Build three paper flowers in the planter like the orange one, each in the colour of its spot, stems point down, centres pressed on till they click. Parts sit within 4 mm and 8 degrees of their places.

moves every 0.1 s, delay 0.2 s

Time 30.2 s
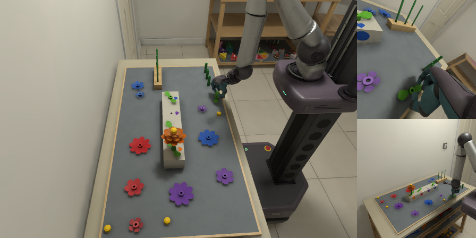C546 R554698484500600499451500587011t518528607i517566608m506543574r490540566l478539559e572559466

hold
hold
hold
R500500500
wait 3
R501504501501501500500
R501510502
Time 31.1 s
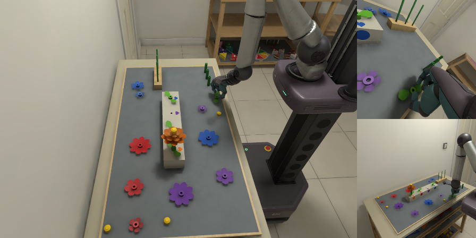C546 R554699484500600499451500587011t518528607i517566608m506543574r490540566l478539559e571559465

R501513502
R501513502500500499500
R501510501
hold
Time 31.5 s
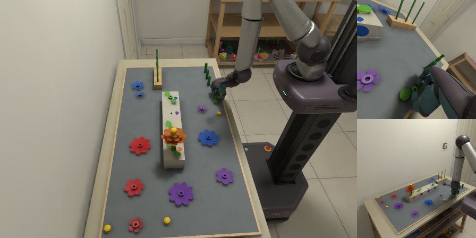C546 R554703484500600500452500588011t518528607i517566608m506543574r490540566l478539559e567563466

R501503500
R501501500
hold
hold
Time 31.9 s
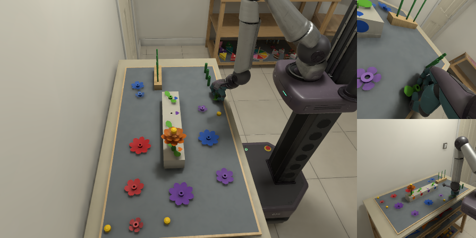C546 R554704484501600500452500588011t518528607i517566607m506543574r490540566l478539559e566565466

Rt500505500i501495501
hold
hold
Rt500499499i500500499
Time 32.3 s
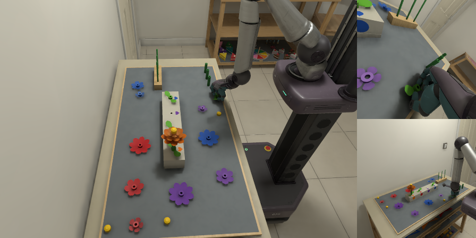C546 R554704484500600500452500588007t518531607i518563608m506543574r490540566l478539559e566565466

Rt500501498i500498499m500500498r500500498l501500499
Rm500500497r500500497l501500497
Rt500502499m500500497
Rt500503499i500498499m500500497r500500497
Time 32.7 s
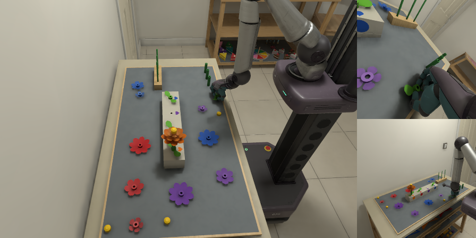C546 R554704484501600500452500588007t518531606i518562607m506544573r490540565l479539559e566565466

R501499501i500497499m500500497l500501498
R501498501m500500497r500501498
R501496501t500502500
R501494500r500501499
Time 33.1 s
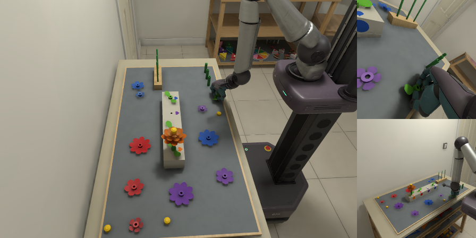C546 R554704485501600500452500588006t518532606i518561607m507544569r490540561l479540555e566565466

R500488500
R498480499500499501500
R494471495500497500500
R487464490500494500500
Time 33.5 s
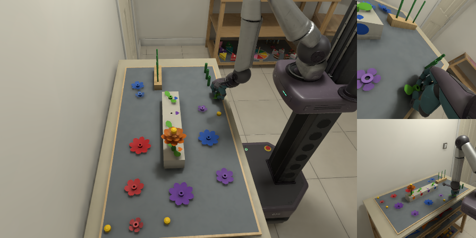C546 R554701484500600500452500588006t518532607i518561607m507544568r490541561l479540555e568563465

R477462482500490500500
R466464475500486500500
R459471470500483500500e524483492
R454477467500481500500
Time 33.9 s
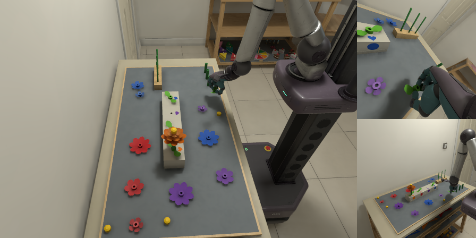C546 R546687479500600501442500582006t518532607i518561607m507544568r490541561l479540555e582550460

R453484466500480500500
R452488465500480501500
R452492464499480501500
R452496464499480501500
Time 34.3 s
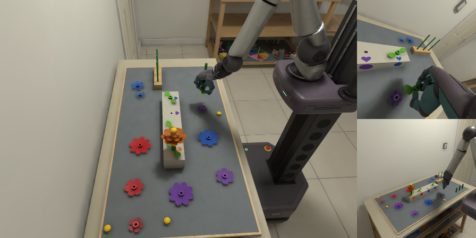C546 R531681468501600501426500568006t518532607i518561607m507544568r490541561l479540555e585548459

R454499466499481500500
R457502469500482500500
R465503474500485500500
R474504481500489501500
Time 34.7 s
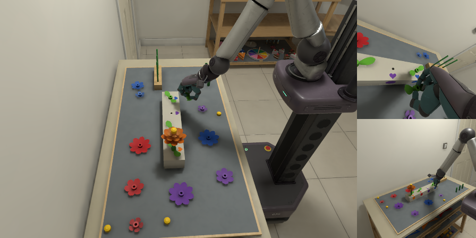C546 R514680455501600500412500548005t518532607i518561607m507544568r490541561l479540555e581551456

R483504487499492501500t500503499i500498500
R489504492499495501500
R493503496500497501500
R496503498
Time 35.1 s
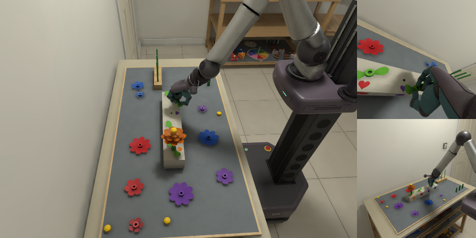C546 R504682447500600500406500534005t518532607i518561608m507544568r490541561l479540555e575555455

R499502499500499500500
R500501500
hold
hold
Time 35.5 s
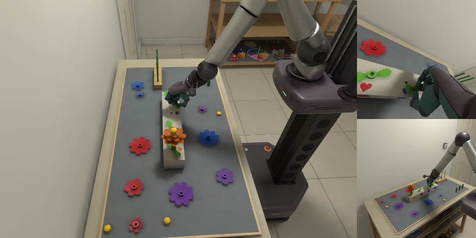C546 R503683447500600500406500533005t517532607i518561608m507544568r490541561l479540555e574557455

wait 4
R495505497
R490510494
R486514491
R487513492
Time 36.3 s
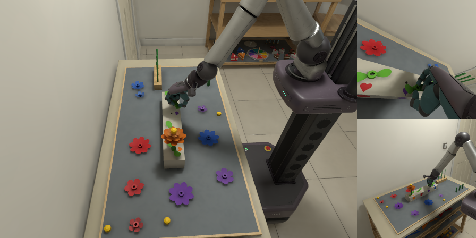C546 R501684446500600500405500533005t518532607i518561608m507544568r490541561l479540555e572558454

R491511494
R495508497
hold
hold
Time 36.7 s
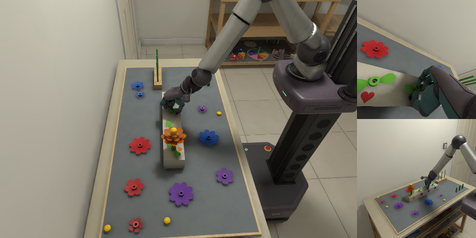C546 R497689443500600500405500533005t518532607i518560608m507544568r490541561l479540555e568563453

hold
hold
R501501501
R502503501
R501503500
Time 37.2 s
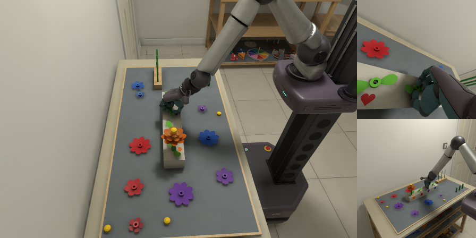C546 R496690443500600500405500533005t518532607i518560608m507544568r490541561l479540555e568563453

R501503500
hold
R501499501
hold
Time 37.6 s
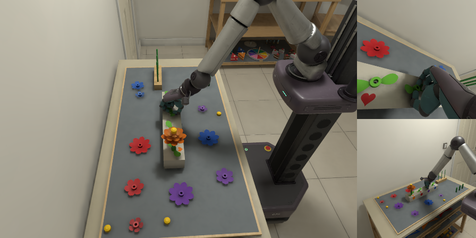C546 R496691443500600500406500533004t517532606i518560607m507544568r490541561l479540555e568564452

hold
hold
hold
hold
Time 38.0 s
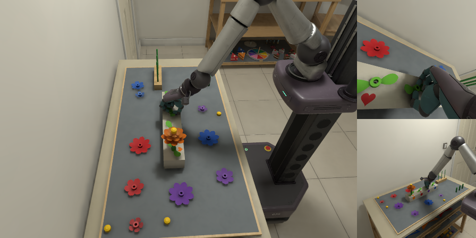C546 R497691443500600500405500533005t517532607i518560608m507544568r490541561l479540555e568564453

R501499501500496500500
R501499501500491500500
R501499501500488500500
R501500501500488500500
R501500500499492500500
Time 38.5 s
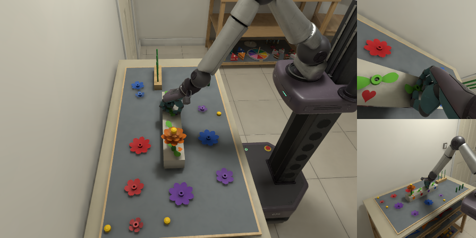C546 R497690443500600501404500526005t517532607i518560608m507544568r490541561l479540555e568564453

R501500500499496500500
hold
hold
hold
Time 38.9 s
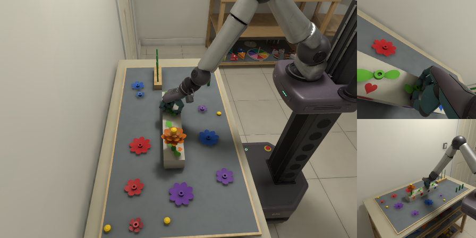C546 R497691443500600500401500517005t517532607i518560608m507544568r490541561l479540555e568563456

Rt500501500
Rt500499500i500499500
Rt500498500i500502500
Rt500495501i499505500
hold
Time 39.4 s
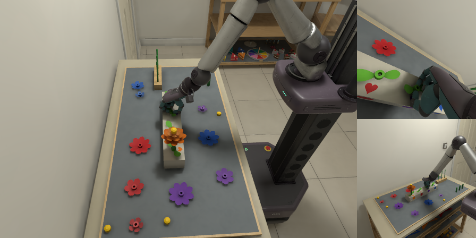C546 R497691443500600500401500517006t517531607i518560608m507544568r490541561l479540555e568563456

Rt500498500m500500501r500500501
Rt500500499m500500502l500500501
R501499501
hold
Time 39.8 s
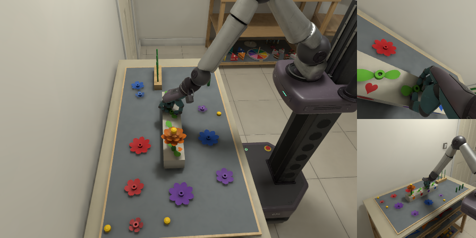C546 R497691443500600500401500517011t517528607i517565608m507544569r490541561l478540555e568563456

hold
R501496501m500500502r500500502l500500501
R501493501500500501500m500500503l501499503
R500486502m500500503r500500502
R500477504m500500502r500500502
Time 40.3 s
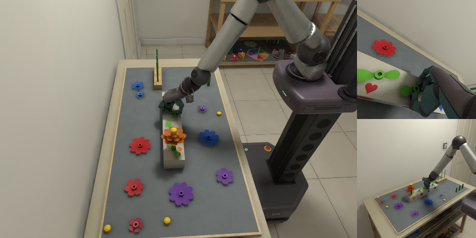C546 R497690443500600500401500517011t517528606i517565608m507543571r490541563l478540557e568563456

R498469513500501500500m500500502r500500502l500500501
R496465525500502500500
R493465539500504501500r500499501
R491467550500504501500
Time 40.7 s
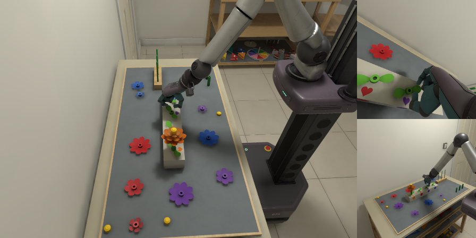C546 R496680447500600500402500518011t517528606i517565608m507543574r490541565l479540559e574557455

R490470557500505502500
R489473560500505502500
R488476561501505502500
R488478561501505501500
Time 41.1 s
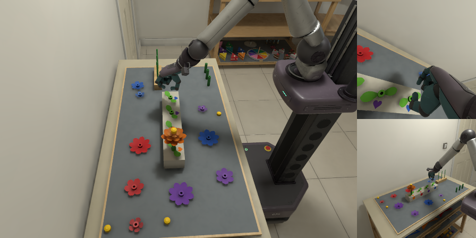C546 R492669466498600500403498524011t517528606i517565608m507543574r490540566l479540559e579552467

R488480561500505501500
R488482562500506501500
R488484563501506502500e507508537
R488486563501506502500e505511534
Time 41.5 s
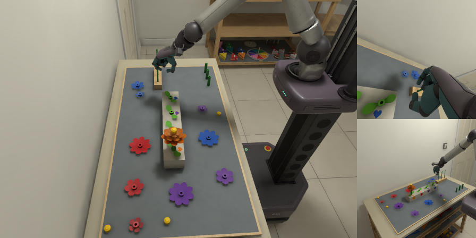C546 R487662488496600501405496531011t517528606i517565608m507543574r490540566l479540559e583553485

R488488563501505502500e504514534
R487490563500505502500e503517536
R488493563501506502500
R488497561501506502500
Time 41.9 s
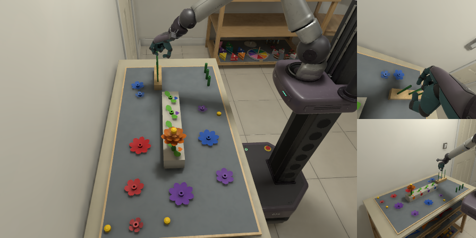C546 R482657511494600502407494537011t517528606i517565608m507543574r490540566l479540559e585558498

R489502555501505501500
R491508546500504501500
R494512534500503501500
R497514520
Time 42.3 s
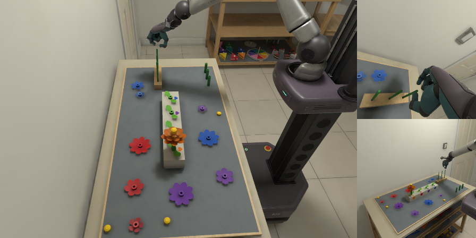C546 R477658532494600503410493543011t517528606i517565608m507543574r490540566l479540559e584566509

R499512510501501501500
R500507503
hold
hold
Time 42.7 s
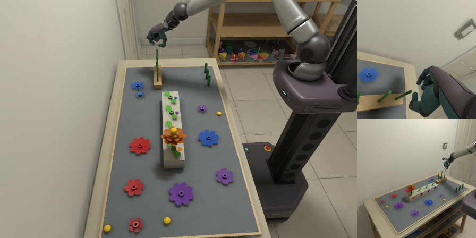C546 R476663537493600503411492545011t517528606i517565608m507543574r490540566l479540559e583571512

hold
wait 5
R501503499t500502500i500498500
R501508499t500503499i500497499m500500497r500501498l500500498
R502513499t500501500i500499500m499500500r500501500l500499500
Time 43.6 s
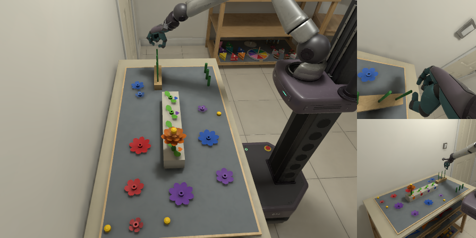C546 R476663537492600504411492545011t517528606i517565608m507543574r490540566l479540559e582571512

R501515499500501500500t500502499i500498499m500500498r500500498l500500499
R501515499t500499500i500499500m500500502r500500501l500500501e491505495
R501514499t500501499i500497499m500500499r500500499l501500499e491505495
R501510499t500499501i500501501m500500502r500500502l501500501e494504497
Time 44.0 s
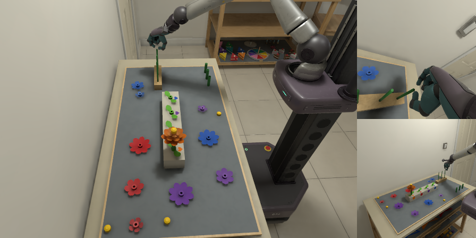C546 R476667537493600504411492545008t517530606i518563607m506543573r490541565l478539558e581572511

R501506499t500500501e496504499
R501502499e498502500
Rl500500501e499501500
hold
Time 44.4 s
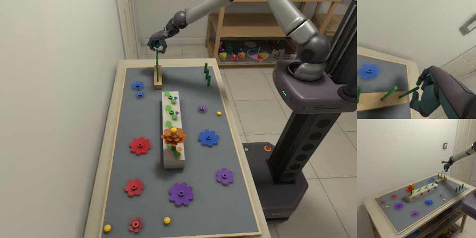C546 R476671537493600504411492545008t517531606i518564608m506543574r490540566l479539559e579574510

hold
Rt500505500i500495500
hold
Ri501495500
Ri501494500
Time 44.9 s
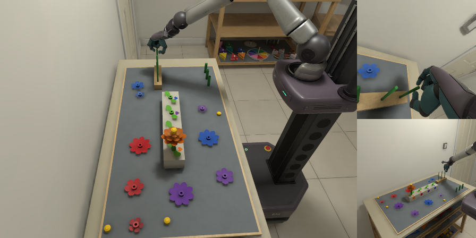C546 R476671537493600504411492545007t517531606i518563608m506543574r490540566l479539560e579573510

Rt500501500
Rt500496500i500494500
Rt500498499i500499499
Rt500502498i500498498m500500498r500500498l500500498
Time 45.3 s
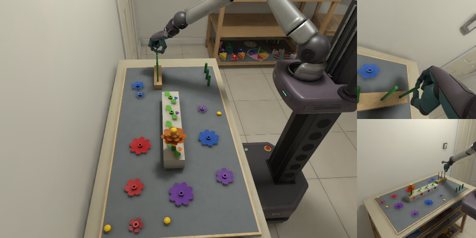C546 R476671537493600504411492545000t517536607i519556609m506543574r490540566l479539560e579573510

Rt500503499m500500497r500500497
Rt500503499i500498498m500500497l500500497
Ri500497499m500500497r500500497
Rm500500497r500500497l501500498
